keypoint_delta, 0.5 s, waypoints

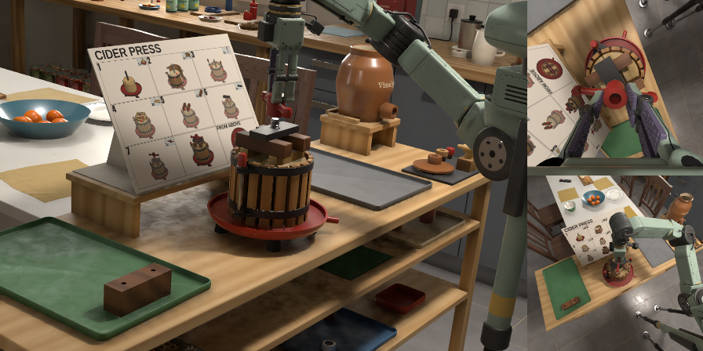R 56 356 1628, 0 100 0, 40 1 -92, 37. Base. Camera 657, 2 31 95, 100 -8 0

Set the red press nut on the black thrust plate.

R501507500514500468485499534 B500500500
